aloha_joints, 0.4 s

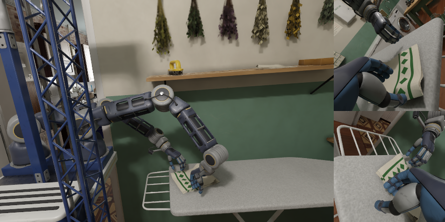R joints 83 72 -36 79 -123 -78 14, 138 -611 932, -9 3 -100, 88 46 -7, 29, tips 12 18 105, 17 59 105, 3 60 105, -10 60 102. L joints -51 84 37 60 30 29 -104, 322 -534 930, -17 -21 -96, 62 74 -27, 47, tips 12 -9 105, 18 -69 105, 3 -69 105, -11 -69 102. Torso joints 715. Camera -562 -507 1470, 97 1 -24, -1 -100 -7
[-0.886, 1.459, 0.650, 1.040, 0.526, 0.500, -1.818, 0.59, 0.012, -0.009, 0.105, 0.018, -0.069, 0.105, 0.003, -0.069, 0.105, -0.011, -0.069, 0.102, 1.447, 1.262, -0.620, 1.384, -2.143, -1.365, 0.249, 0.35, 0.012, 0.018, 0.105, 0.017, 0.059, 0.105, 0.003, 0.060, 0.105, -0.010, 0.060, 0.102, 0.715]

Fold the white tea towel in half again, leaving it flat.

[-0.890, 1.459, 0.641, 1.033, 0.522, 0.510, -1.809, 0.59, 0.012, -0.009, 0.104, 0.018, -0.069, 0.105, 0.003, -0.069, 0.105, -0.011, -0.069, 0.102, 1.447, 1.262, -0.620, 1.385, -2.143, -1.365, 0.249, 0.35, 0.012, 0.018, 0.105, 0.017, 0.059, 0.105, 0.003, 0.060, 0.105, -0.010, 0.060, 0.102, 0.715]
